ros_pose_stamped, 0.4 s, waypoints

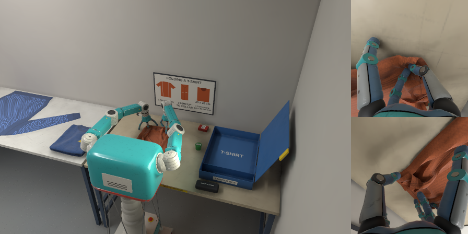R 627 -55 74, 10 3 -99, -23 97 1, 52, tips 0 -33 123, 96 0 108, 0 33 123, -94 0 110. L 633 117 17, 6 -11 -99, 88 48 0, 0, tips 0 6 125, 79 0 120, 0 -6 123, -75 0 122. Base. Camera -1098 -682 1456, 78 25 -58, 30 -95 -1
right_pose: {position: {x: 0.6274, y: -0.0552, z: 0.0740}, orientation: {x: -0.114, y: 0.992, z: 0.009, w: 0.052}}
right_gripper: {position: 0.0525}
right_thumb: {thumb_x: 0.0000, thumb_y: -0.0332, thumb_z: 0.1234}
right_index: {index_x: 0.0961, index_y: 0.0000, index_z: 0.1084}
right_middle: {middle_x: 0.0000, middle_y: 0.0327, middle_z: 0.1231}
right_ring: {ring_x: -0.0943, ring_y: 0.0000, ring_z: 0.1102}
left_pose: {position: {x: 0.6335, y: 0.1170, z: 0.0169}, orientation: {x: 0.509, y: 0.858, z: -0.031, w: 0.055}}
left_gripper: {position: 0.0000}
left_thumb: {thumb_x: 0.0000, thumb_y: 0.0059, thumb_z: 0.1246}
left_index: {index_x: 0.0785, index_y: 0.0000, index_z: 0.1202}
left_middle: {middle_x: 0.0000, middle_y: -0.0059, middle_z: 0.1227}
left_ring: {ring_x: -0.0753, ring_y: 0.0000, ring_z: 0.1216}
base: {forward: 0.0000, left: 0.0000, turn_left: 0.000}

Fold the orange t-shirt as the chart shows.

right_pose: {position: {x: 0.6231, y: -0.0325, z: 0.0697}, orientation: {x: -0.023, y: 0.999, z: 0.010, w: 0.047}}
right_gripper: {position: 0.0526}
right_thumb: {thumb_x: 0.0000, thumb_y: -0.0333, thumb_z: 0.1234}
right_index: {index_x: 0.0954, index_y: 0.0000, index_z: 0.1090}
right_middle: {middle_x: 0.0000, middle_y: 0.0328, middle_z: 0.1231}
right_ring: {ring_x: -0.0969, ring_y: 0.0000, ring_z: 0.1076}
left_pose: {position: {x: 0.6337, y: 0.1168, z: 0.0152}, orientation: {x: 0.510, y: 0.857, z: -0.031, w: 0.059}}
left_thumb: {thumb_x: 0.0000, thumb_y: -0.0254, thumb_z: 0.0980}
left_index: {index_x: 0.0752, index_y: 0.0000, index_z: 0.1218}
left_middle: {middle_x: 0.0000, middle_y: 0.0311, middle_z: 0.0867}
left_ring: {ring_x: -0.0762, ring_y: 0.0000, ring_z: 0.1215}
base: {forward: 0.0007, left: 0.0000, turn_left: 0.000}
